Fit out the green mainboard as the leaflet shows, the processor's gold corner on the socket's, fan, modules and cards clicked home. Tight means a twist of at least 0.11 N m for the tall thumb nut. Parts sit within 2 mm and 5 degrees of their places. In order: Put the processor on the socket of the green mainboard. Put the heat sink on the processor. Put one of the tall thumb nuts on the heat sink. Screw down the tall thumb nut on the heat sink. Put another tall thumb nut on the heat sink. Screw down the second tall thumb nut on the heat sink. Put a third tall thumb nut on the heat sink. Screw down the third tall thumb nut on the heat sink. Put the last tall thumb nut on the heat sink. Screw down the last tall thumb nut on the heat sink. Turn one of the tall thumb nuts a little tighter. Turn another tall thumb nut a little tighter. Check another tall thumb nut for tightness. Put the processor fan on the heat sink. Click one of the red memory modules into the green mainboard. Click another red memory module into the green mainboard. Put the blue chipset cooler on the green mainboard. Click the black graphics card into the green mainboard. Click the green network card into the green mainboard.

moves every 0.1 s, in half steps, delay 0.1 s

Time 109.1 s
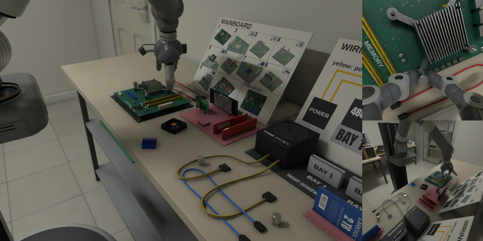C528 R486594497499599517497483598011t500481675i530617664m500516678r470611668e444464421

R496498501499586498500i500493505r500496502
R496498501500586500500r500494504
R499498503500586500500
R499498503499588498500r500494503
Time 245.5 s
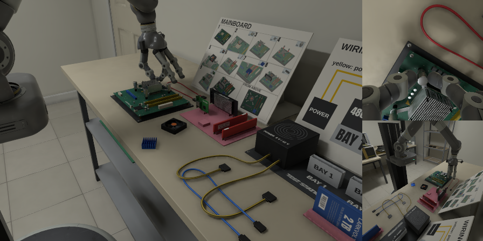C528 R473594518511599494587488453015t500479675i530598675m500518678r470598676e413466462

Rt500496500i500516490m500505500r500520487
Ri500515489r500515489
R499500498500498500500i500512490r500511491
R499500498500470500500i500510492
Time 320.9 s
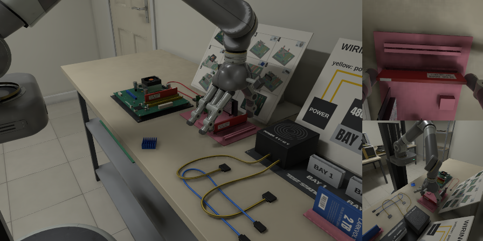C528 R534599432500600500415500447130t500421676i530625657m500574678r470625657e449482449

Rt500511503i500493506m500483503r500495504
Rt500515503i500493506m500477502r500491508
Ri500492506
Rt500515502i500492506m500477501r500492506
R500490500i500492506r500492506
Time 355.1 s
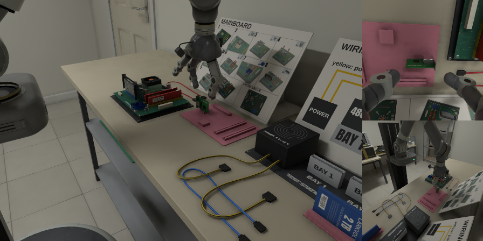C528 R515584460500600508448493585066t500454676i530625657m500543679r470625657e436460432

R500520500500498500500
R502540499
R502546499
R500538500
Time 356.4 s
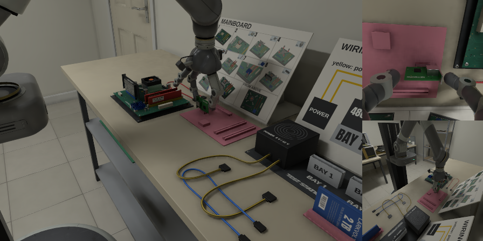C528 R516594460500600508447493585065t500454676i530625657m500543679r470625657e440464433

Rt500503499i500499500m500497499r500499500
Rt500501499i500500499m500498499
R500500500t500505500i500498502m500493499r500498502
Rt500507499i500496504m500490498r500495504
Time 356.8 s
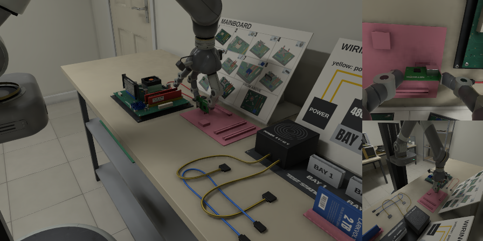C528 R516594460500600508447493584054t500460676i530623658m500537678r470623658e440464433

Ri500493505r500492506
R500498500i500492506r500492506
R500482500i500492506r500492506
R500462500i500493505r500492505
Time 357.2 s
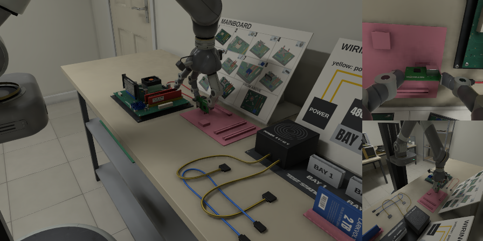C528 R516594460500600508447493584050t500461676i530617663m500535678r470616663e440464433

R500438500i500492505r500492505
R496422501i500492505m500493499r500492505
R480410509i500493504r500494504
R456412520i500494504r500495503
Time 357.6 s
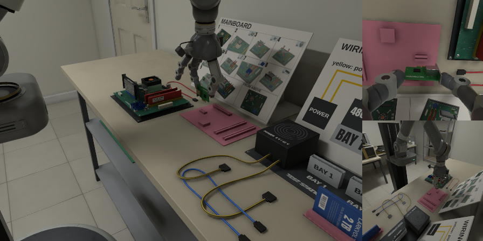C528 R515581460501600509447493584049t500462675i530609668m500534678r470608669e435459431

R427444535i500494503r500495503e435464496
R406478545499500503500
R395496551497500503500
R392498549
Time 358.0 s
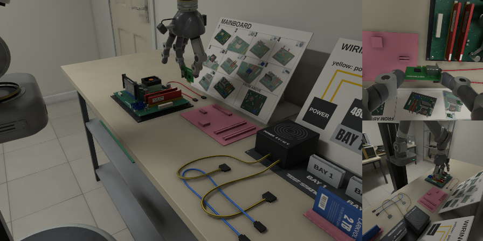C528 R500568467501600509447493584050t500462675i530601673m500535678r470602673e420451428

R394500549499500503500
R396500548499500504500
R394500549
R394500549499500503500
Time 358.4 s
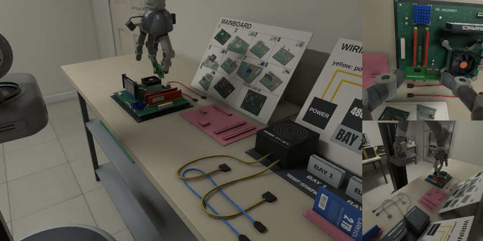C528 R477568477499600507447493585050t500462675i530600673m500535678r470601673e408446426

R394500549499500503500
R397502550
R404508545499500503500
R414518539499500504500
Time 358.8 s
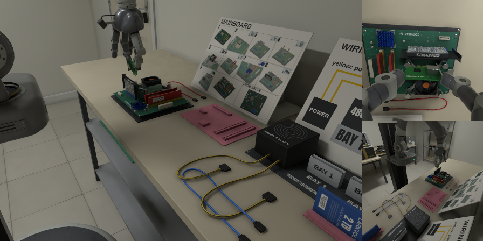C528 R453568488498600507448493585050t500462675i530600673m500535678r470601673e399443423

R444542527
R474562511
R492564503
R500552500
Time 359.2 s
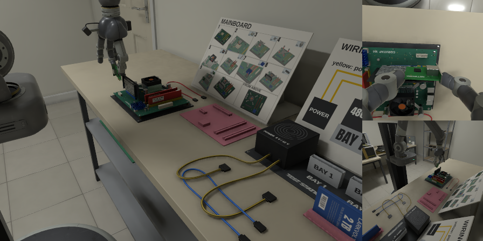C528 R439577494497600506448493585050t500462675i530601673m500535678r470601673e399445428

R500528500
hold
R499500498
hold
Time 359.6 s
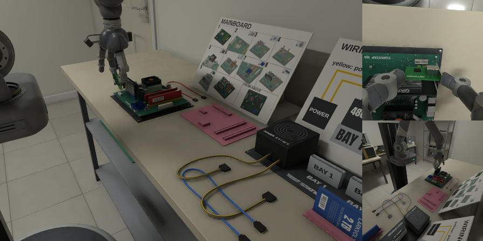C528 R439584495497600506448493585050t500462675i530600673m500535678r470601673e402446432

hold
hold
R501512502496496501500t500506499i500500501m500490498
R501522502492494503500t500510498m500484496
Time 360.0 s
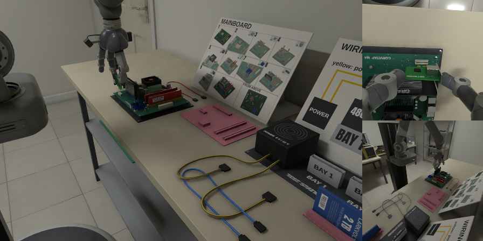C528 R439585494496600506447493585050t500462675i530601673m500535678r470601673e402446432

R501520502t500512498i500497502m500481495r500498501
R501510502i500495502r500496502
R502506499i500495502r500495502
R502506499r500496502e495502508
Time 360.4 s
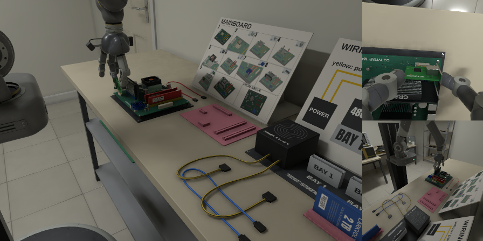C528 R439588495495600503446495584049t500462676i530597675m500534678r470598675e404448436

R500504500e494500506
hold
hold
hold
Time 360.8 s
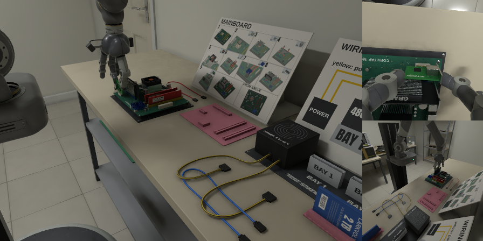C528 R439589495495600503446495584049t500462676i530596675m500534678r470595676e403449437

Rt500515496m500477493r500501500
Rt500525492i500502499m500463486r500503499
Rt500531489i500501500m500455480r500501499
R500504500i500500501m500455480r500499500
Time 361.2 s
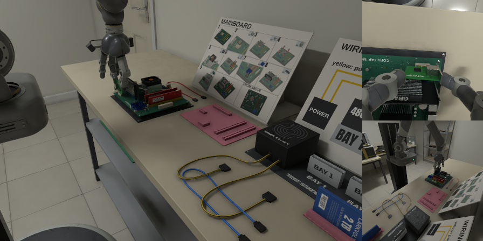C528 R439589495495600503446495584047t500463675i530596675m500534678r470597675e403449437

R500506500m500454480
R499510498t500530490i500498501r500499501
R499512498i500499500r500499501
R499514498
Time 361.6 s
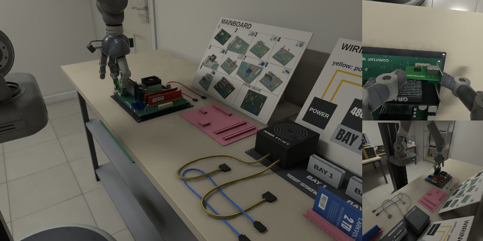C528 R440590495495600503445495583046t500464675i530596676m500533677r470596676e404449438

R499516498i500499500
R499516498
hold
R499510498
R499504496
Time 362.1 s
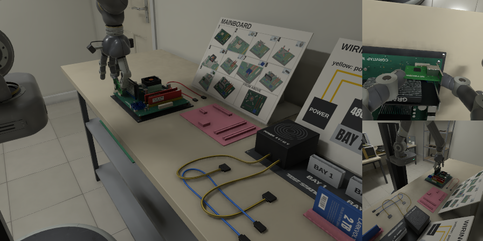C528 R440590495495600503444495583046t500464675i530594676m500533677r470595676e404449438

R499504496
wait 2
R499508498
R499510498
R499512498
R499514496
R499516496
R499520496
R499522496
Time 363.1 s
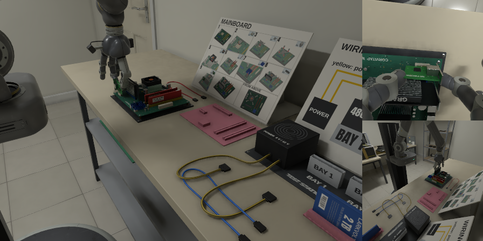C528 R440590495495600504444494583046t500464675i530594676m500533677r470595676e404449438

R499522496
R499522496
hold
R498512494m500457482r500499500
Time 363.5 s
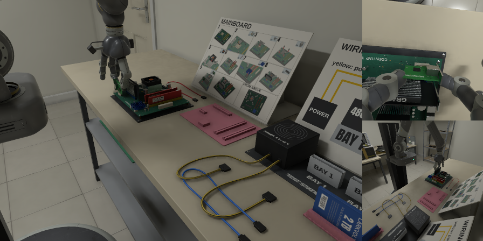C528 R440591495496600504443494582045t500464675i530594676m500532676r470595676e404449438

R496504495
hold
hold
R498502494
R498500494t500523493m500466488
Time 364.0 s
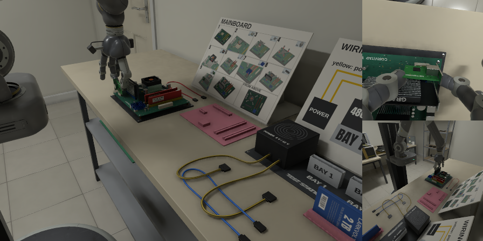C528 R440590495495600504443494582045t500464675i530594676m500532676r470594677e404449438

Rt500508498m500488497
Rt500499500m500500501
Rt500498500m500501500
Rt500497500m500502500
Rt500496500m500502500
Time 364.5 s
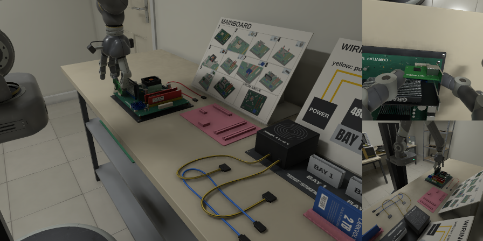C528 R440590495495600503444494583049t500462675i530594676m500535677r470594677e404449438

Rt500493500i500515492m500506500r500515492
Rt500493501i500520489m500508501r500517491
Rt500496501i500522486m500506501r500517490
Ri500517488m500503501r500516489
